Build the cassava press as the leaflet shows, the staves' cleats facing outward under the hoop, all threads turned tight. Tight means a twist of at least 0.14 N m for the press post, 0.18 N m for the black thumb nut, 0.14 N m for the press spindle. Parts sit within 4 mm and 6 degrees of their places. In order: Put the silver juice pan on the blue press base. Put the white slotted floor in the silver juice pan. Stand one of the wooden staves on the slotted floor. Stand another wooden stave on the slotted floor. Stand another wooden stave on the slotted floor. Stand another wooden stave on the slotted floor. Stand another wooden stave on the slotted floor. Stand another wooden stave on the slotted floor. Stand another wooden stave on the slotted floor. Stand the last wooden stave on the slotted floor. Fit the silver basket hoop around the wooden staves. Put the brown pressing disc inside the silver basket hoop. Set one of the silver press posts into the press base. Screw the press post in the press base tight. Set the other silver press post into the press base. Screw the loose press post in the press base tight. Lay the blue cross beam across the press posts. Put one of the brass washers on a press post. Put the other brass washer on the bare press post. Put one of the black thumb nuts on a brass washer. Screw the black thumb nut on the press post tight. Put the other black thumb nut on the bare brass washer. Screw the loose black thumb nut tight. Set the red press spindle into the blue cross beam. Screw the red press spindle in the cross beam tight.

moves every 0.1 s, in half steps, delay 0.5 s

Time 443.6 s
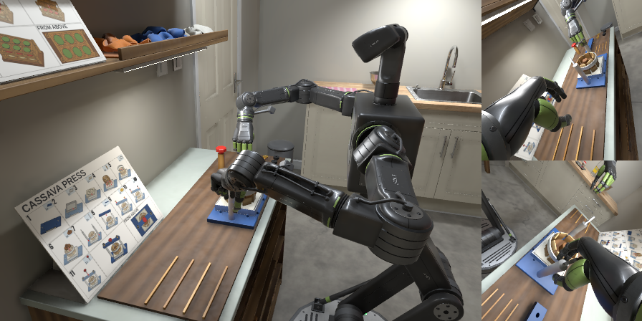C523 R506630559502600500504500400029t515525624i524569625m506568625r490540566l478539560e567579623 L495612449491597524534526410035t515478624i524428625m506428625r490460566l479461560e568582376

R504500502504426502500t500504500i500496500m500495500e465474446
R502496501504468502500t500499500i500496500m500495500
Ri500496500m500495500
R503498504i500496500m500499500
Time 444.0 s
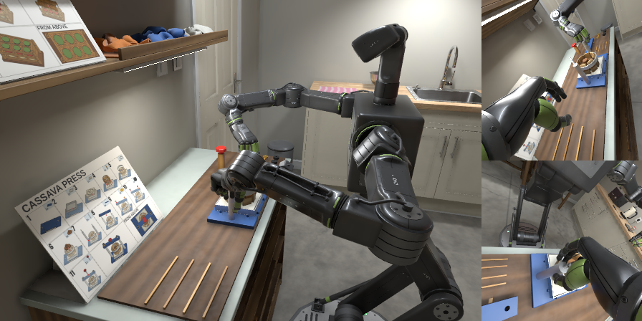C523 R507630559502600499573498432027t515526624i524568625m506567625r490540566l478539560e552580609 L495612448491597524534526410035t515478624i524428625m506428625r490460566l479461560e568582376

Ri500496500
Ri500495500
R501498503i500495500
Rt500505499i499499499m500497499
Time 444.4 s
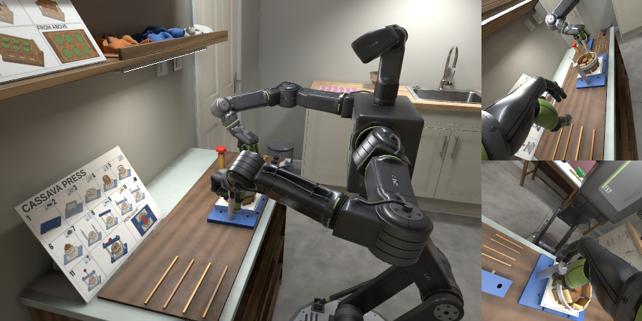C523 R507630559502600499595498469022t516526625i524563625m507562626r490540566l478539560e546576599 L495612448491597524534526410035t515478624i524428625m506428625r490460566l479461560e569582376

R501498503500508500500t500513497i499496498m499493497r500500498l500501498
R501498503498530499500t501522493i498491496m499488495r500500497l501500497e509496514
R502498501498556499500t502526491i498487495m499486493l501501497
R502498501500582500500t503526491i497487495m499485493r500500497l501501497
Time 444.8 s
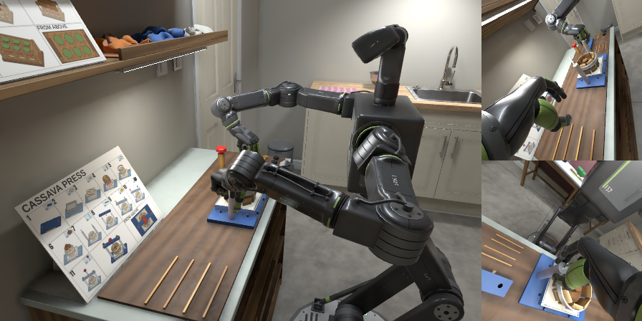C523 R507630559501600500595499469020t516525625i524559626m507562626r490540566l478539560e546576598 L495612448491597524534526410035t515478624i524428625m506428625r490460566l479461560e568582376

R501496503500600500500t503528490i497486494m499483492r500500497
R501496503500606500500t503528489l500500498e562496576
R498496504500606500500r500500497l500500498 Le502492501
R497498505499606502500l500500498e570480564
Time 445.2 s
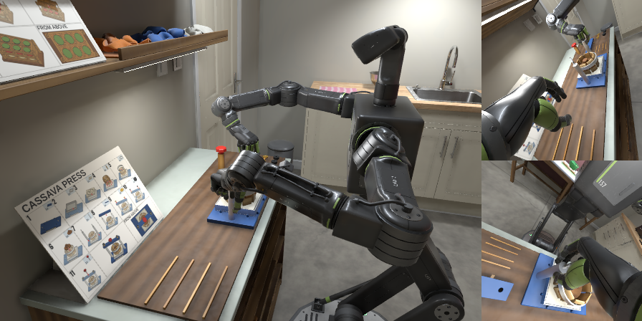C523 R507630559502600500589498455016t515529624i524558625m506562626r490540564l479539557e547575600 L495612448491597524534526410035t515478624i524428625m506428625r490460566l479461560e568583376

R499496506499606502500
R499496506499602502500t502526490m499482491r500501498l500501498
R496496507499594502500e552454530
R498496508501582503500e535438511
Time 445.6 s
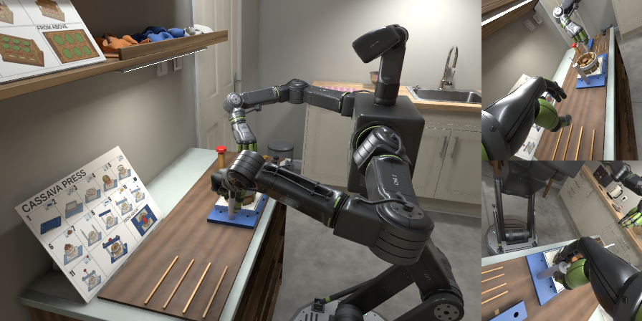C523 R507630559502600500538499407015t515530624i524558625m506562626r490540561l479540555e556576613 L495611448491597525534526410035t515478624i524428625m506428625r490460566l479461560e568582376

R498496508502572501500t501526490r500501499l500501499
R498496508500566500500
R500496509502566501500e505466494
R502498510502564501500r499501499e500486496
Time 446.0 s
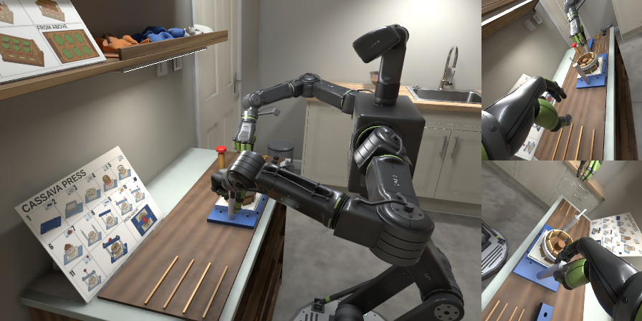C523 R507630558503600499465500406015t516530624i525558625m506562626r490541558l478541552e571572625 L495612448491597525534526410035t515478624i524428625m506428625r490460566l479461560e568582376

R502498510503564499500e490494493
R502498510503568499500e479494484
R502498510503580499500e466492475
R501498512503592499500e452488463
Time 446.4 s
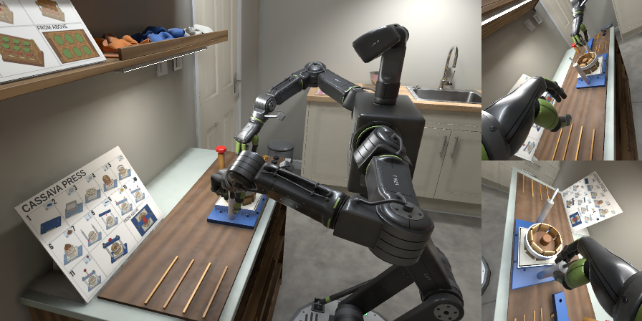C523 R506630558502600499422501437015t517530624i525558625m506562626r490542557l478542551e576560626 L495612448491597524534526410035t515478624i524428625m506428625r490460566l479461560e568582376

R502498513503600499500t499526490e438486447
R503498511505604498500e429486433
R503498511505606498500e426492422
R505498512504608497500e434496424
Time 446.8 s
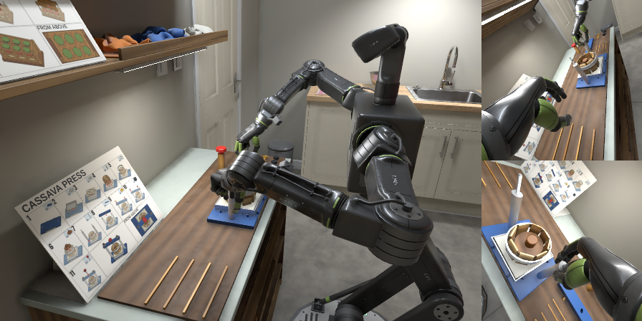C523 R506630558502600498402502482015t517530624i525558625m506562626r490542556l478542551e574558624 L495612448491597524534526410035t515478624i524428625m506428625r490460566l479461560e568582376

R505498512504608497500t498527489m500484492r500501500e440506425
R506498510504600497500t498521492i497490496m500488494e450512435
R507498508503562499500t499508498i499497499m500496498r500500499
R508498506t501500500i500502500m499502500r500499500
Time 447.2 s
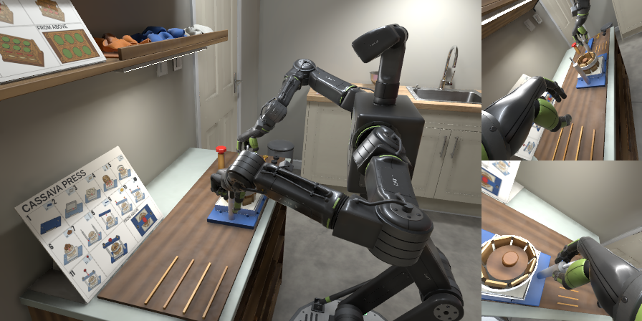C523 R506630558501600498414502552015t518530624i525558625m505561625r490542556l478542551e562556614 L495612448491597524534526410035t515478624i524428625m506428625r490460566l479461560e568582376

R508498506503502499500t501498500i501504500m499504500
R508498506503492499500t500497499i501506500m500506500
R505498503503472499500t497497499i500510500m500507500r500499504l501498502
R501498503501450498500t496498500i499508501l500499503
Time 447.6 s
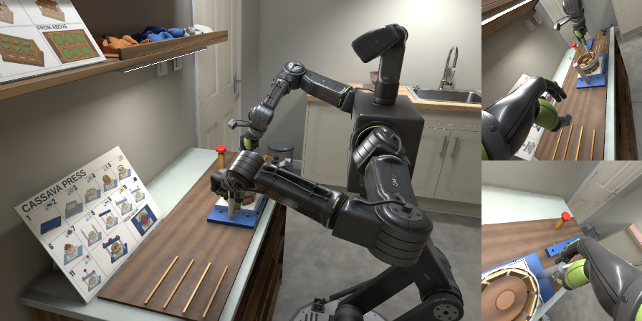C523 R505630559501600498471502596016t517528624i524557625m506560625r490543556l478542551e550557600 L494612448491597524534526410035t515478624i524428625m506428625r490460566l479461560e568582376

R502498501500426500500m501503500r500499507l501498506
R502498501499406502500t499502500l500499503e550492560
R504498502499396502500r500500504l501498503
R504498500499394502500t500502500r500500502l501499503e568504572
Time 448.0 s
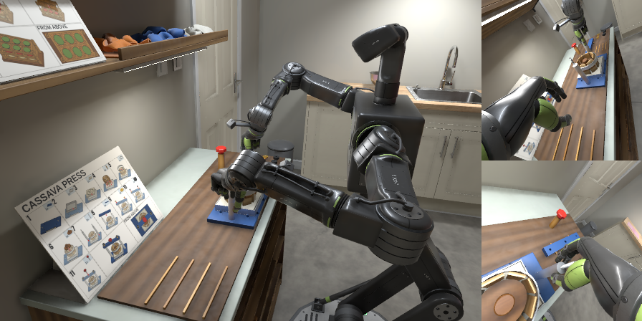C523 R506630560501600499470501595025t518524624i525562625m505565625r490542556l478542551e549557599 L495612449491597524534526410035t515478624i524428625m506428625r490460566l479461560e568582376

R503498499499394502500r500500502
R503496499499396502500
R502498501497408501500e553500537
R501496503497420501500
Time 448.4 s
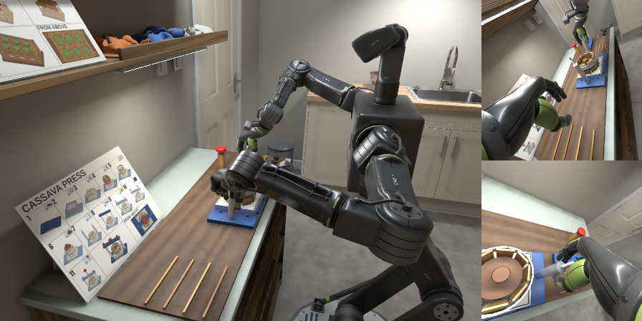C523 R506630560502600499422502563031t515523624i524569626m506569625r490540563l478540556e556556608 L495612448491597524534526410035t515478624i524428625m506428625r490460566l479461560e568582376

R502496501499428502500
R502496501499432502500l500500501
R501498503499436502500
R499498502497438501500e500552513
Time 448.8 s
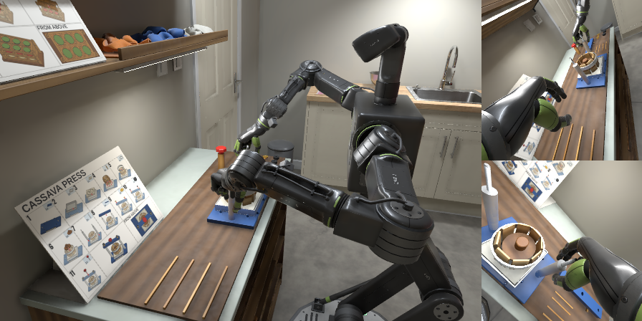C523 R506631559502600500400502491030t515524624i524569626m506569625r490540566l479539559e570558622 L495612449491597524534526410035t515478624i524428625m506428625r490460566l479461560e568582376

R502498501499432502500e492572511
R505500503500424500500
R504498502500418500500
R503498499499408502500
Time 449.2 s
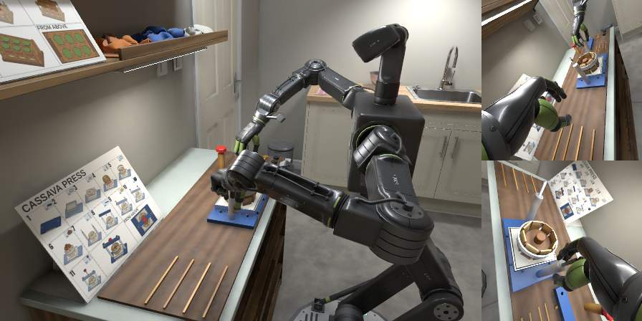C523 R506630559502600500418502442030t515524624i524569626m506569625r490540566l479539559e576558625 L495612448491597524534526410035t515478624i524428625m506428625r490460566l479461560e568582376

R503498499499398502500
R503500499499394502500e428520444
R504500500500394500500 Le499502502
R504498500502394501500e426502425
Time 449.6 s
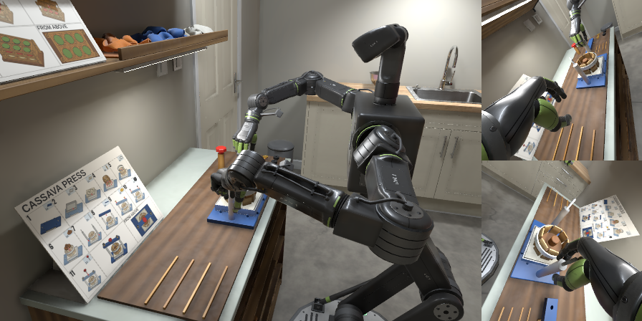C523 R506630559502600500458501409030t515524624i524569626m506569625r490540566l479539560e574570627 L495612449491597524534526410035t515478624i524428625m506428625r490460566l479461560e568582376

R504502500502392501500t500504500i500494500m500496500 Le497510501
R502494501501394503500e443488423
R505502503502404501500t500504500i500494500m500496500 Le497504501
R503494504504442502500t500499500i500494500m500495500
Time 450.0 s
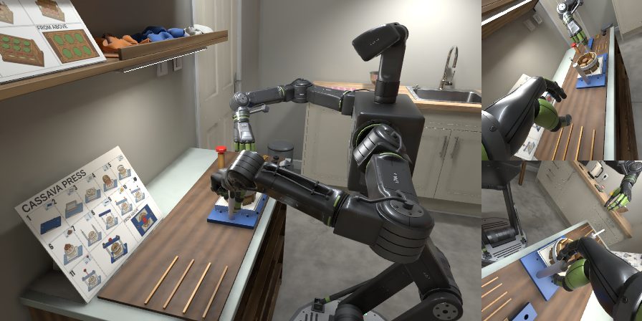C523 R506630559501600499530499405030t515524624i524569626m506569625r490540566l479539560e562577619 L495612448491597524534526410035t515478624i524428625m506428625r490460566l479461560e569581376

Ri500494500
Ri500494500m500495500
Ri500493500m499500500
Rt500508499i499496499m500497499l500501499
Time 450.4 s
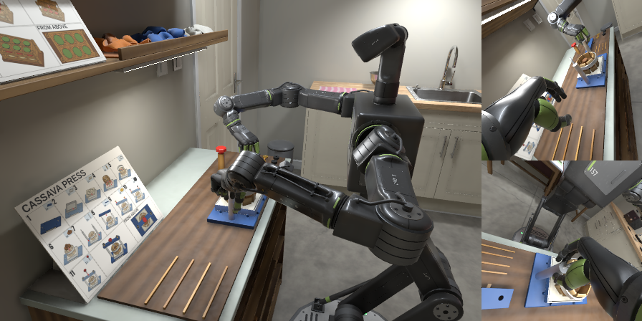C523 R507630559502600498589498454023t515526624i524564626m506566625r490540566l479539560e549578604 L495612448491597524534526410035t515478624i524428625m506428625r490460566l479461560e569582376

Rt501518495i498492496m500493496r500500497l500500498
R500500500500506500500t502523493i497490495m500489495l501500497
R500500500500528500500r500500497l501500497
R500500500500556500500t502521494i497488496m499488496r500500497e518498530
